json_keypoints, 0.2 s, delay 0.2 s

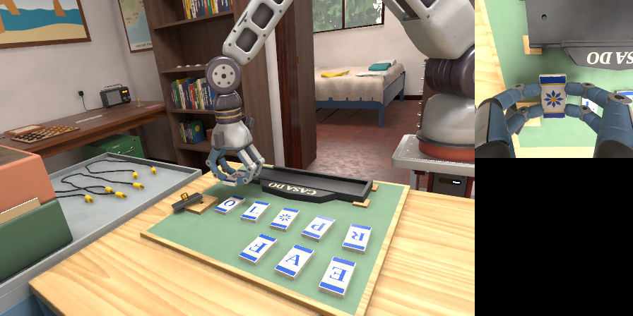R 685 -419 57, 1 0 -100, -1 100 0, 30, tips 18 -24 130, 18 23 129, -18 23 129, -18 -23 130. Base. Camera 1200 -4 369, -73 -58 -36, -58 81 -12
{"arm": {"points": [683.6, -419.8, 177.0, 684.9, -444.6, 56.9, 684.2, -394.2, 57.1], "thumb": [18.4, -23.9, 129.9], "index": [18.4, 22.6, 129.3], "middle": [-18.4, 22.8, 129.4], "ring": [-18.4, -23.4, 129.7]}, "base": [0.0, 0.0, 0.000]}

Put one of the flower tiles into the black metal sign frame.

{"arm": {"points": [595.4, -428.5, 171.7, 595.3, -446.0, 51.6, 595.2, -410.4, 51.7], "thumb": [18.4, -17.0, 126.2], "index": [18.4, 10.0, 123.9], "middle": [-18.4, 10.1, 123.5], "ring": [-18.4, -9.0, 123.3]}}
